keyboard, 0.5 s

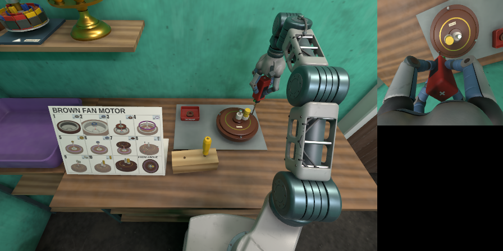R 320 509 624, 0 100 0, -43 0 90, 34, tips 0 -25 156, 28 0 156, 0 28 156, -26 0 157. Base. Head 9 51. Camera 1556, 0 78 63, 100 0 0

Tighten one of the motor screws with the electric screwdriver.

> d2 r22 s6 q3 x15
